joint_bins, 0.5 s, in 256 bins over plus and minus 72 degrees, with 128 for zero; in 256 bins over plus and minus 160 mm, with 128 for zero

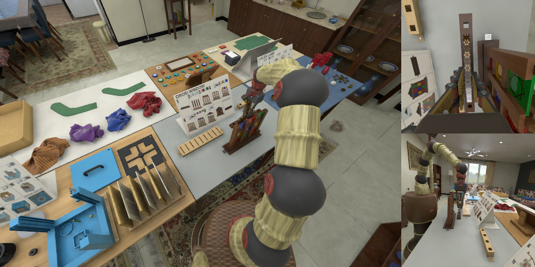R joints 9 28 25 71 0 56 49, 674 -101 167, 1 0 -100, -84 -54 -1, 13. Torso joints 192. Base. Camera 7 191 878, 58 1 -82, 1 -100 0

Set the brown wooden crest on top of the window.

127 108 123 137 129 144 128 0 128 128 128 128
